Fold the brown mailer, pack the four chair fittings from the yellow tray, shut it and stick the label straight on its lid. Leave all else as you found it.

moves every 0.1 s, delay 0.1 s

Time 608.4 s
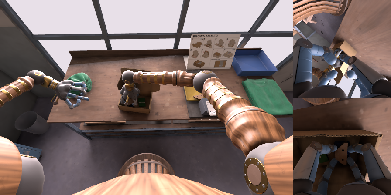C559 R470717375493600501441495580051t500464678i534503677m503534678r463500679e571619342 L401684359576564490436577509015t500500678i534500632m500466632r466500632e338597270 E498559

Rt500496500
Rr499500500
hold
Rt500501500
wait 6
R502499499
hold
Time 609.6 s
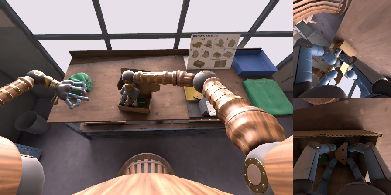C559 R470717375493600501441495580056t500461678i536503678m502536678r460500679e571619342 L401684359576564490436577509015t500500678i534500632m500466632r466500632e338597270 E498559

Ri501499500m500501500
Ri502498501m499503501
Rt500499500i503498501m498503501
Ri503498501m498503501
R501486495t500493500i508499500m499508500r494500500
R500465489t500492500i509499500m500509500r492500500
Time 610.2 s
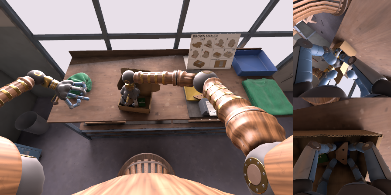C559 R471715374493600501441495580062t500459678i541500678m500541679r459500679e572618342 L401684359576564490436577509015t500500678i534500632m500466632r466500632e338597270 E498559

R502453485m500507500e511482508
R507452481e514481508
R517460475e523487503
R527471467e529493498
R534480463499501499500e534498493
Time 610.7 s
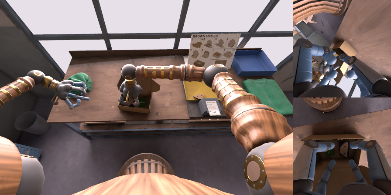C559 R477693362493600502441494580076t500452678i548500678m500547679r452500679e585611344 L401684359576564490437577509015t500500678i534500632m500466632r466500632e338597270 E498559

R538484464499502499500e536499490
R543488471499505499500e539500487
R549493479498510499500e542501483
R553498487498513498500e544502479
R555500492498514498500e543501476
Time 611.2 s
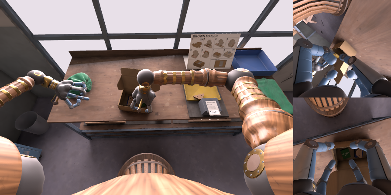C559 R501687348494600503453495588076t500452678i548500678m500547679r452500679e609611334 L401684360576564490437577509015t500500678i534500632m500466632r466500632e338597271 E498559

R555500493498515498500e543499474
R555499493498516498500
R555500493499515497500
R555500493499515497500
R555500494498516498500e537494466
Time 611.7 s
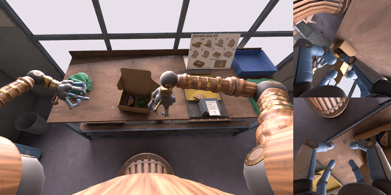C559 R527687345497600502477497597076t500452678i548500678m500547679r452500679e628612321 L401684360576564490436577509015t500500678i534500632m500466632r466500632e337598271 E498559

R554500496499516498500e536492465
R553502503499515498500e531492467
R551503513499515498500e525493471
R547504523499515499500e517494478
R543505530500514500500e511496485
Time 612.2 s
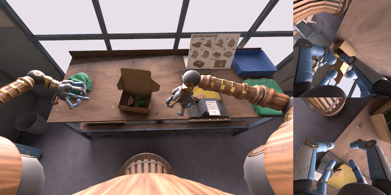C559 R558688350500600500510500600076t500452678i548500678m500547679r452500679e649608298 L400684360576564490436577509015t500500678i534500632m500466632r466500632e337598271 E498559

R541506535500513499500e507497491
R540505535500513499500e503498496
R539505535501514500500e502498497
R539506535501514500500
R540505535501513500500
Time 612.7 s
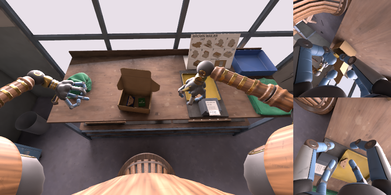C559 R580692370500600500535500594076t500452678i548500678m500547679r452500679e652607294 L400684360576564490436577509015t500500678i534500632m500466632r466500632e337598271 E498559

R540505535501513500500
R539506535501513499500e496499508
R539507535501513499500e495498511
R534515528501511499500e493504509
R526529517501508499500e491512506
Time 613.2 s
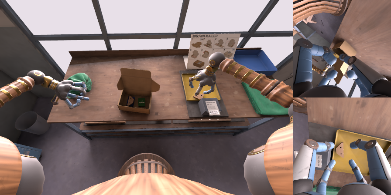C559 R602697388500600499557501582076t500452678i548500678m500547679r452500679e649607297 L400684360576564490436577509015t500500678i534500632m500466632r466500632e337598271 E498559

R515527508501505499500
R506512502
hold
hold
R499500499501500500500
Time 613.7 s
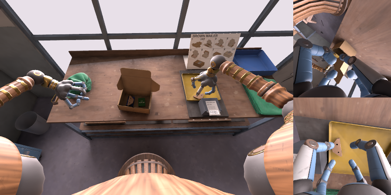C559 R606704391500600500560500580076t500452678i548500678m500547679r452500679e648610298 L400683360576564490436577509015t500500678i534500632m500466632r466500632e337597271 E498559

R500500499
R501501499
R502508498
R503515497
R504517497
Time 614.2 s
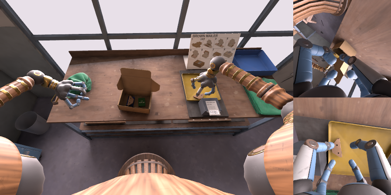C559 R606708390500600500560500580076t500452678i548500678m500547679r452500679e647612297 L400683360576564490436577509015t500500678i534500632m500466632r466500632e337597271 E498559

R504516498
R502513498
R501509499e496502503
R500508499e496501504
R500508499
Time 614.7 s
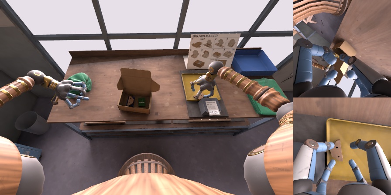C559 R607715390500600500560500580076t500452678i548500678m500547679r452500679e645615297 L400684360576564490436577509015t500500678i534500632m500466632r466500632e337598271 E498559

R501508499
R501507499
R500504499
hold
hold
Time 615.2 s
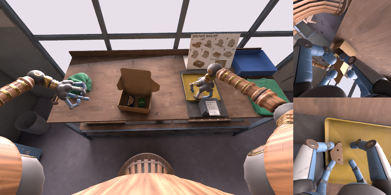C559 R607718390500600500560500580076t500452678i548500678m500547679r452500679e644617297 L400684360576564490436577509015t500500678i534500632m500466632r466500632e337598271 E498559

Rt500502500i498500500m500497500r503500500
Rt500508500i492500500m500492500r508500500
Rt500511500i489500500m500489500r511500500
Rt500511500i489500500m500489500r512500500
Rt500511500i489500500m500488500r512500500
Rt500502500i499500500m500499500r501500500
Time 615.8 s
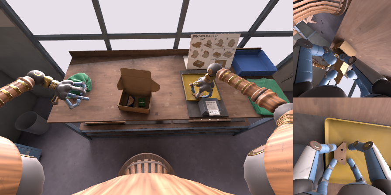C559 R607718390500600500561500580053t500464678i537500679m500536679r463500679e644617297 L400684360576564490436577509015t500500678i534500632m500466632r466500632e337598271 E498559

Rt500504497i492500496m499492496r508500496
Rt500509495i485499493m499485493r516500492
Rt500513494i481499491m499481491r520500490
Ri485498494m498485493
Ri488496495m495488495
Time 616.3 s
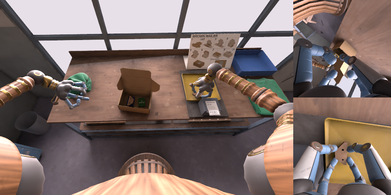C559 R607718390500600500560500580044t500465678i530503676m504530676r466499678e644617297 L400684360576564490436577509015t500500678i534500632m500466632r466500632e337598271 E498559

R500499498500499500500i490494495m493489495
R500499497500498500500i490493495
R501500497500498500500t500513494i490492495m492489495
R501500497500498500500
R501499497500497500500i490492495m491489495
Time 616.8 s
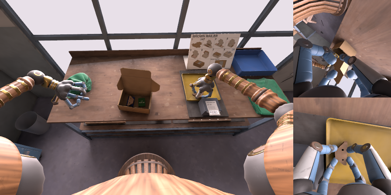C559 R607718389500600500558500581044t500465678i530502676m503530676r466499678e645616296 L400684360576564490436577509015t500500678i534500632m500466632r466500632e337598271 E498559

R500499497500497500500
R500500497500498500500i490491496m491490495r519501491
R500500497500498500500
R501499497500498500500
R501499498500498500500i490490496m490490496r520501491
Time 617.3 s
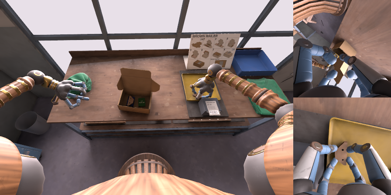C559 R607718388500600500554500584045t500465678i530502676m503530676r466499678e645616296 L400684360576564490436577509015t500500678i534500632m500466632r466500632e337598271 E498559

hold
hold
Rt500514494i491489495m489490495
hold
R499499499
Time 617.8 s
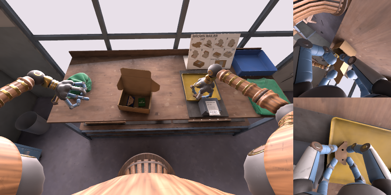C559 R607718388500600500553500585045t500465678i531501676m502530677r465499678e645616296 L400684360576564490436577509015t500500678i534500632m500466632r466500632e337598271 E498559

hold
Rt500513494i491489496m488491496r520502491
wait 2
R500477502t500514493e505488504
R499454504e510478505
R495447500500498500500e511476504
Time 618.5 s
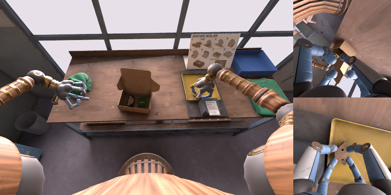C559 R607711389501600500553499585045t500465678i531501676m501530677r465499678e648611296 L400684359576564490436577509015t500500678i534500632m500466632r466500632e337598271 E498559

R488452493500496500500e510478502
R477466481500493500500e507486499
R467480470499489501500e505495495
R461490465499488501500e502500496
R460494463499488500500e501501498
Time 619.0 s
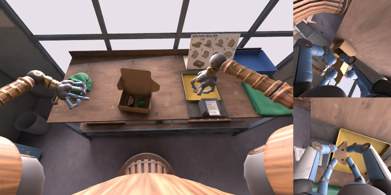C559 R595693380500600501542499591045t500465678i531501676m501530677r465499678e653605293 L400684360576564490436577509015t500500678i534500632m500466632r466500632e337598271 E498559

R460495463499488500500e499503500
R461495463499488500500e498502502
R461494463499488501500i492489497m489491496e496502505
R461495463499488501500e495503507
R461495463500488500500e493504510
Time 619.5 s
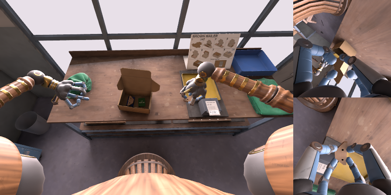C559 R573690360500600501520499598045t500465678i531501677m501530677r465499678e652606294 L400684360576564490436577509015t500500678i534500632m500466632r466500632e337598271 E498559

R460495464500487500500e490504514
R459495467499486501500e486504519
R458496471499485501500
R458497478499483500500
R459497486499481500500
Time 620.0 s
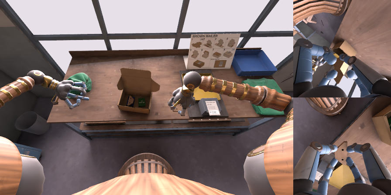C559 R550688343500600501493499600045t500465678i531501677m501530677r465499678e644608305 L400684360576564490436577509015t500500678i534500632m500466632r466500632e337598271 E498559

R461497493499481501500
R463498497500481501500e472497534
R464498499500481500500
R462498500500481500500
R457500504500483501500
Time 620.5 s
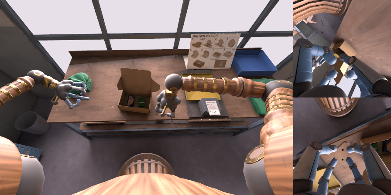C559 R528687340501600500457500590045t500465678i531501677m501530677r465499678e628607324 L400684360576564490436577509015t500500678i534500632m500466632r466500632e337597271 E498559

R452502510500486501500
R452503516500491501500e452501530
R453504520500496501500e453501526
R454505523501498501500e453504521
R458506522e456504517
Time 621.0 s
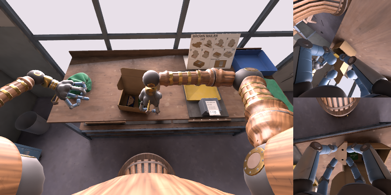C559 R502689349501600499441501580045t500465678i531501677m501530677r465499678e602609339 L401684360576564490436577509015t500500678i534500632m500466632r466500632e338597271 E498559

R476503513
R494500504
R502499500501501501500
hold
R501501501
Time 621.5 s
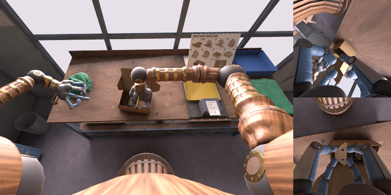C559 R492690354500600500441500581045t500465678i531501677m501530677r465499678e595609341 L401683359576564490436577509015t500500678i534500632m500466632r466500632e338597270 E498559

R498508513500500499500
R495515524500500497500
R493519527500500496500
R494522525500500496500
R497526519e480504503
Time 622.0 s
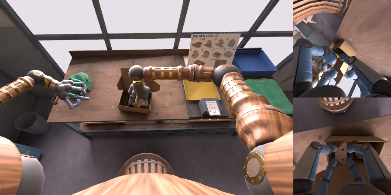C559 R490697364505600499441504580045t500465678i531501677m501530677r465499678e586611343 L401684359576564490436577509015t500500678i534500632m500466632r466500632e338597270 E498559

R499530513501500499500
R502531512t499515493i493489496m490491496r521501490
R503530511
R502521507
R502511502
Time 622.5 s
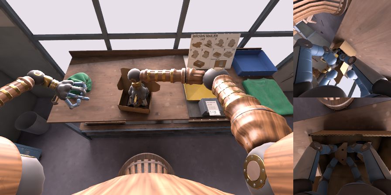C559 R490714372508600499441505580045t500465678i531501677m502530677r466499678e581616342 L401684359576564490436577509015t500500678i534500632m500466632r466500632e338597270 E498559

R501506499
R501506498e496500501
Re496499501
hold
hold
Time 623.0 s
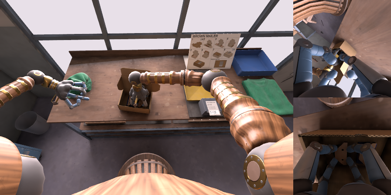C559 R490718372507600500441505580045t500465678i531501677m502530677r466499678e580617342 L401684359576564490436577509015t500500678i534500632m500466632r466500632e338597270 E498559

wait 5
Rt500507497i496496499m496496498r511500496
Rt500501500i499500500m500499500r501500500
Rt500499500i501500500m500501500r499500500
Rt500499500i502499500m499502500r498500500
Rt500498500i503499500m499503500
Rt500498500i503499500m499503500r498500500
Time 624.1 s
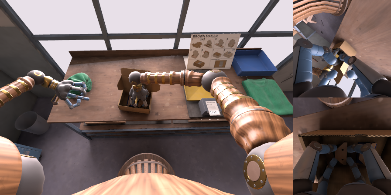C559 R490718372507600500441505581049t500463678i533502677m503532677r463499678e580617342 L401684359576564490436577509015t500500678i534500632m500466632r466500632e338597270 E498559

Rt500496500i504499500m499504500r497500500
Rt500498500i505499501m499506501r497500500
Rt500498500i505499501m499506501r497501500
Rt500499500i505499501m499505501
Rt500498501m499504501r498501501
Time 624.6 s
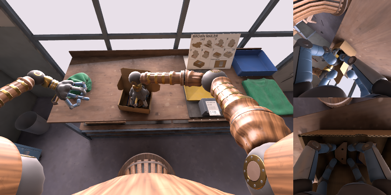C559 R490718372507600500441505580060t500460678i539501678m501539678r460499678e580617342 L401684359576564490436577509015t500500678i534500632m500466632r466500632e338598270 E498559

hold
Rr499500500
Ri501500501
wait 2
R501478493
R501456487
R504450484e512480508
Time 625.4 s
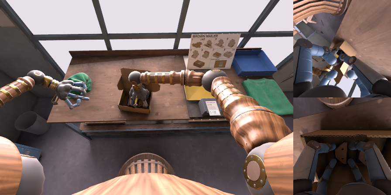C559 R490711370507600500441504580064t500458679i542500679m500542679r458500679e584614342 L401684359576564490437577509015t500500678i534500632m500466632r466500632e338597270 E498559

R508454481499500500500e514480507
R517463473e521487501
R525473465e528493495
R531479463500499500500
R534481466500497502500
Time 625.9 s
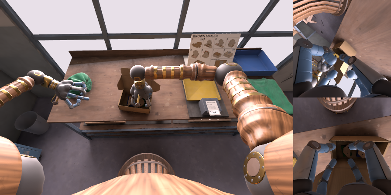C559 R498691356506600500440504580064t500458679i542500679m500542679r458500679e599607341 L401684359576564490437577509015t500500678i534500632m500466632r466500632e338597270 E498559

R536484479502494507500
R536487495504491511500e556492473
R532490507505489512500e555491470
R528492513505489513500e549492468
R526493516505489513500
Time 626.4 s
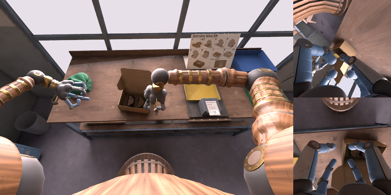C559 R515684352489599508430487570064t500458679i542500679m500542679r458500679e627604326 L401684360576564490436577509015t500500678i534500632m500466632r466500632e337598271 E498559

R526493516505489513500
R526493516505489514500
R526493517506489514500
R526494517506489514500
R526494517505489513500
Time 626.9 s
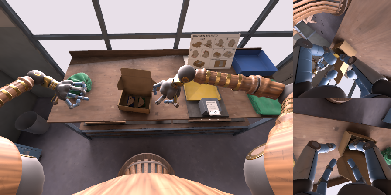C559 R527680362462592512423461551064t500458679i542500679m500542679r458500679e648601304 L400684360576564490436577509015t500500678i534500632m500466632r466500632e337598271 E498559

R525494517505489513500
R525494517506488514500
R525494517506489514500
R525494517506489514500
R525495517506488514500
